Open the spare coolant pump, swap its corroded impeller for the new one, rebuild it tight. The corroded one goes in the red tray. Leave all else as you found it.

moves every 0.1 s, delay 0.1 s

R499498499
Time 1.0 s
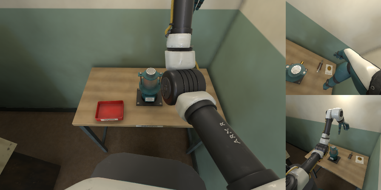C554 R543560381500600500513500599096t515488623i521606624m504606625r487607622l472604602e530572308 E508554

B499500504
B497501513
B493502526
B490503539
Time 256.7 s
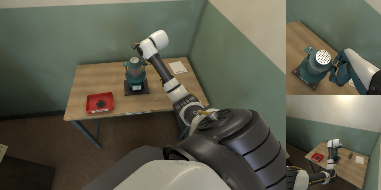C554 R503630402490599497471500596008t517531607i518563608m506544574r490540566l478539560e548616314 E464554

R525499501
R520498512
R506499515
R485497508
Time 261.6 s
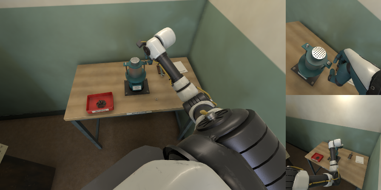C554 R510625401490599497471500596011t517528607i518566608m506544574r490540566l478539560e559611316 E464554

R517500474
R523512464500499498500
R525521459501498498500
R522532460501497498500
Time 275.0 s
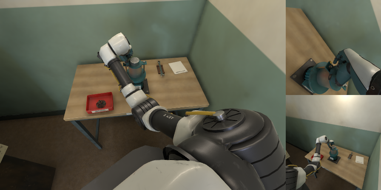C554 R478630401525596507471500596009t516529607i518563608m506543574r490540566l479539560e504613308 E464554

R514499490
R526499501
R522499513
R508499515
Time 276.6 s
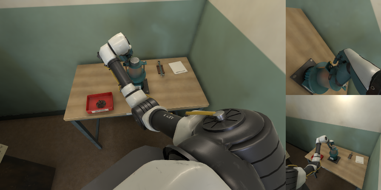C554 R478630401525596507471500596008t515530607i518563608m506543574r490540566l479539560e504613308 E464554

R513500490
R526499500
R524498504
R516499501
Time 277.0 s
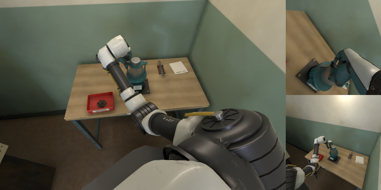C554 R483630399525596508471500596009t518531606i518565608m506543574r490540566l479539560e512616307 E464554

R504498498
hold
hold
hold
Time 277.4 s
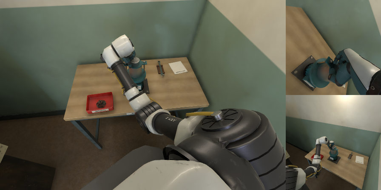C554 R484630399525597508471500596007t518531606i518563608m506543574r490540566l479539560e511616307 E464554

hold
R500498499
R500498499
hold
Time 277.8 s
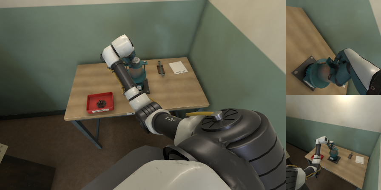C554 R484630399525597508471500596007t518531606i518563608m506543574r490540566l479539560e511616307 E464554

hold
R497498507
R493498513
R483498509
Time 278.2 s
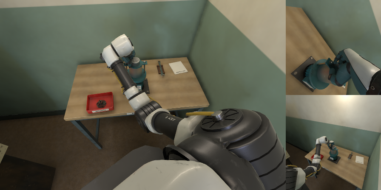C554 R483630402525596508471500596007t518531606i518563608m506543574r490540566l479539560e510614309 E464554

R475498497
R480498485
R492498481
R512500489
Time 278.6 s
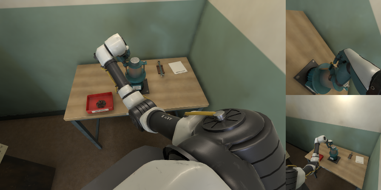C554 R477630398525597508471500596008t517531606i518563608m506543574r490540566l479539560e505614307 E464554

R524499501
R521499512
R509498516
R487497508
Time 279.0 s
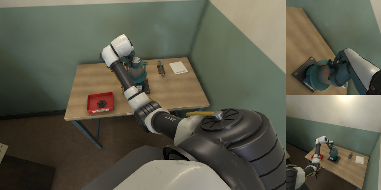C554 R483631401525597508471500596007t518531606i518563608m506543574r490540566l479539560e510615309 E464554

R474497496
R479498484
R491498481
R512499490t502501499
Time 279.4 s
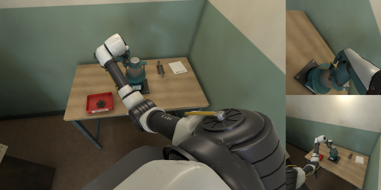C554 R477630398525596508471500596008t517531606i518563608m506543574r490540566l479539560e505614307 E464554

R525499502
R521498512
R509499515
R486497508
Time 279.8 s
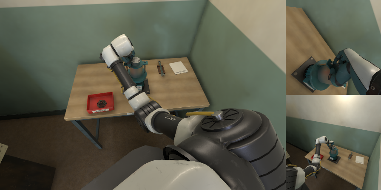C554 R483630401525597508471500596007t518531606i518563608m506543574r490540566l479539560e510615309 E464554

R473498496
R478498484
R491498480
R513499490
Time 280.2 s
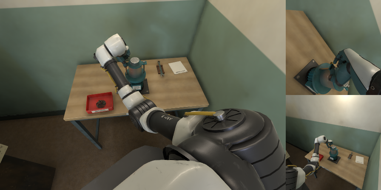C554 R477630398525596508471500596008t518531606i518563608m506543574r490540566l479539560e505614307 E464554

R525499502
R521498513
R509499515
R486497508
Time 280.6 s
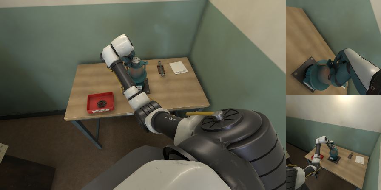C554 R483631402525597508471500596007t518531606i518563608m506543574r490540566l479539560e510615309 E464554

R474497496
R478497484
R491498480
R512500489
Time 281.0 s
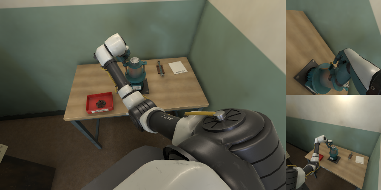C554 R477630398525596508471500596008t518531606i518563608m506543574r490540566l479539560e505614307 E464554

R525499502
R521498513
R511499516
R487497508
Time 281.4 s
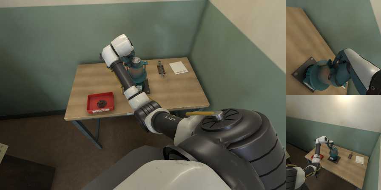C554 R484631402525597508471500596007t518531606i518563608m506543574r490540566l479539560e510615309 E464554

R474497496
R478498484
R491498480
R512499489
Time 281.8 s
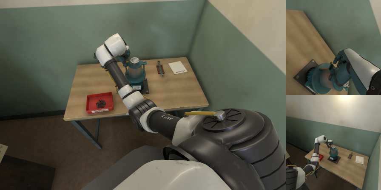C554 R477630398525596508471500596008t518531606i518563608m506543574r490540566l479539560e505614307 E464554

R525498502
R521499513
R509499516
R486497508
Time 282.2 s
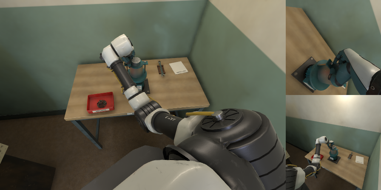C554 R484631402525597508471500596007t518531606i518563608m506543574r490540566l479539560e510615309 E464554

R474497496
R479498484
R491498480
R511499489
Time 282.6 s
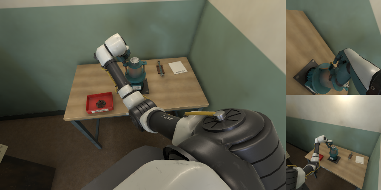C554 R477630398525596508471500596008t518531606i518563608m506543574r490540566l479539560e505614307 E464554

R525499501
R521499513
R510499516
R487497508
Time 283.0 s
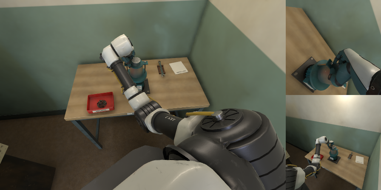C554 R484631402525597508471500596007t518531606i518563608m506543574r490540566l479539560e510615309 E464554

R474497496
R478498484
R490498480
R512499489
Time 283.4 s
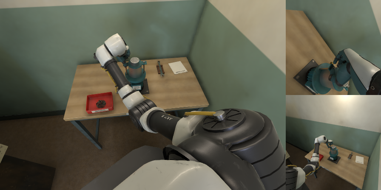C554 R477630398525596508471500596008t518531606i518563608m506543574r490540566l479539560e505614307 E464554

R525499502
R521498513
R512499516
R488497508
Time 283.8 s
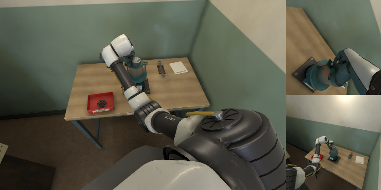C554 R484631402525597508471500596007t518531606i518563607m506543574r490540566l479539560e510615309 E464554

R474498497
R475497493
R483498494
hold
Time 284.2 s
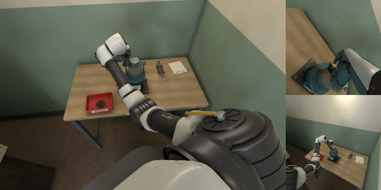C554 R477630401526596508471500596009t510529608i518563607m506543574r490540566l479539560e504612309 E464554

Rt510503497
hold
Rt500501500
hold
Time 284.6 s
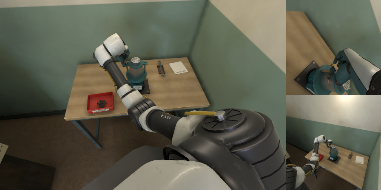C554 R476631401525596508471500596007t520531606i518563607m506543574r490540566l479539560e505612308 E464554

R504497498
R504498498t499499500
R503498499
hold
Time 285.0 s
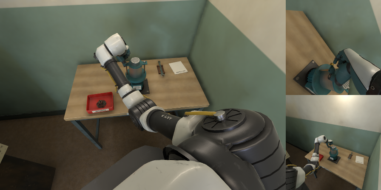C554 R477630401525597508471500596007t519531606i518563607m506543574r490540566l479539560e505613309 E464554

hold
R503498491t498500500
R507498484
R517499488
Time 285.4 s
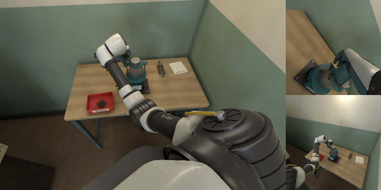C554 R479630399525596508471500596007t517531606i518563607m506543574r490540566l479539560e506614307 E464554

R524498500
R520499511
R504500514
R484498508t501500500
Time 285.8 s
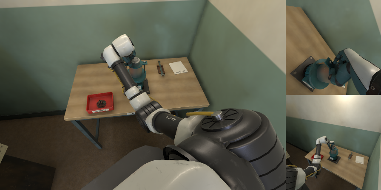C554 R484630402525597508471500596007t517531606i518563608m506543574r490540566l479539560e511615309 E464554

R474498497
R480498486
R493498482
R511498489t504501499
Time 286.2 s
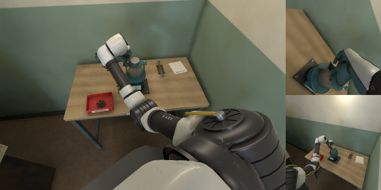C554 R478630399525597508471500596007t517531606i518563608m506543574r490540566l479539560e506614307 E464554

R524498501
R521499511
R507500514t499500500i500498500
R485497507
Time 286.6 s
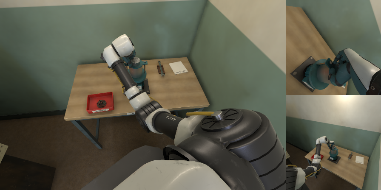C554 R484631402525597508471500596007t518531606i518563608m506543574r490540566l479539560e511615309 E464554

R474497496
R479498485
R493498482t504501500
R512499490
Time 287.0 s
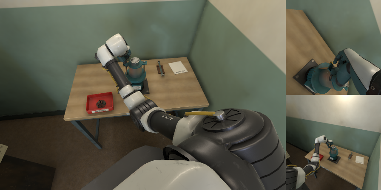C554 R478630399525597508471500596007t517531606i518563608m506543574r490540566l479539560e506614307 E464554

R525498502
R524499512
R512499515
R488498507
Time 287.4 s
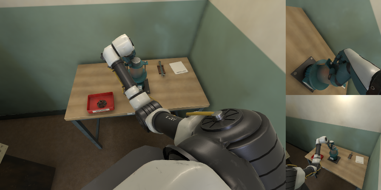C554 R485631402525597508471500596007t518531607i518563608m506543574r490540566l479539560e511615309 E464554

R474497496
R477498485
R492498482t502501499
R513499490
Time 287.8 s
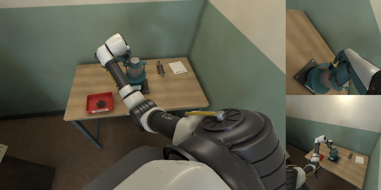C554 R478630399525596508471500596007t518531607i518563608m506543574r490540566l479539560e506614307 E464554

R526498501500499500500
R522499506500494499500i500499500
R510499505500488500500
R494498502500484500500
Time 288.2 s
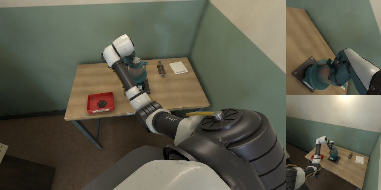C554 R484631400524597510463500593007t518531606i518563608m506543574r490540566l479539560e512616308 E464554

R490498501500484500500
R490498500500483500500
R495498500500483500500
R499498499500483500500
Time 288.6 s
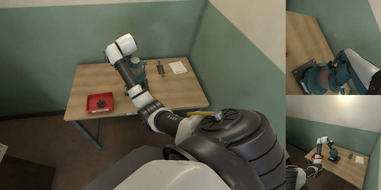C554 R481630401522596515443500582007t518531606i518563608m506543574r490540566l479539560e515616310 E464554

R501499499500485501500
R500498499500490501500
hold
R499498498500499500500
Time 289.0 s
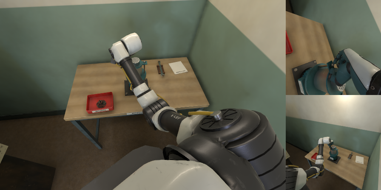C554 R481631401519597518432500573007t518531606i518563608m506543574r490540566l479539560e518616311 E464554

hold
hold
hold
hold
R498498498
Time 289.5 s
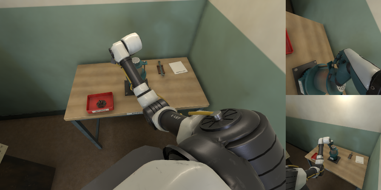C554 R481631401519597518432500573007t518531606i518563608m506543574r490540566l479539560e518616311 E464554

R497497497
hold
hold
hold
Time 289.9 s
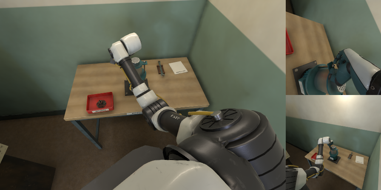C554 R480630401519597518432500573007t518531606i518563608m506543574r490540566l479539560e518616310 E464554

Rt499505500i500495500
R500499499500501500500
R500499499500502500500t500504500i501495500
R499498499500503500500t500498500i500499500
R499498498500504500500t502506496i502492495m500500499r500500498l500500498
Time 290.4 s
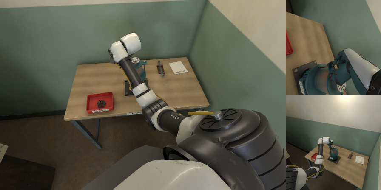C554 R480630401519597517434500575002t517534607i518559608m506543574r490540566l479539560e517616310 E464554

R500499498500506500500t502516490i503484489m500500497r500500497
R500499498501511500500t503519488i504482487l501500497
R500499498501515500500t503520488m500500497r500500497
R500499499500514499500t504521487i504479486m500500497r500500497l501501497
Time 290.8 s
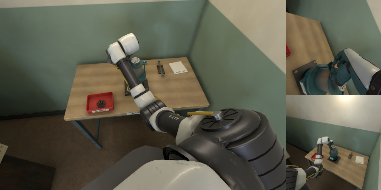C554 R480630401521597515444499583001t516534606i518558608m506543571r491540563l479539557e514616309 E464554

R500498499500511500500t505522486m500500497
R500499499500508500500t505521487i504480487m500500497r499500497l500500498
R499499499500507500500t505522485i505480486m500500497l500500498
R499499498500506499500t505523484i505479485m500500497r500501497l500500498
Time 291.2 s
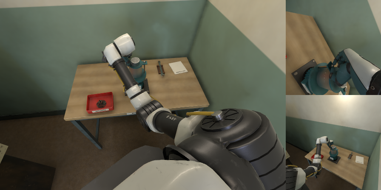C554 R480630401523597512455500589001t517534607i518557608m507544567r490540560l479540554e511615309 E464554

R499499498500507500500m500500497l500501498
R499499498500511500500r500501498l500501498
R499499499500516500500
R499499499500520500500t505523483m500501499r499501499l500501499
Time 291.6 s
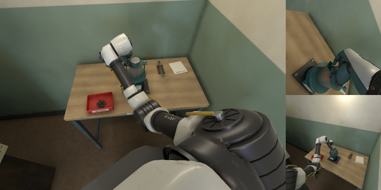C554 R481630401525597508468500595001t516535607i519557608m507544564r490541557l478541552e508614309 E464554

R499500499500521500500
R499500499500520500500
R499499499501519500500m500501499r500501499
R499499498501515500500
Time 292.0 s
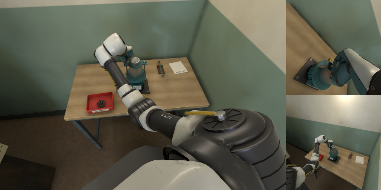C554 R481630400526597501494500600001t514534607i519556608m507545563r490542556l478542551e503611309 E464554

R499499498500511500500
R499499498500508500500
R498499499500507500500
R498499499500507500500t508524482i505481486
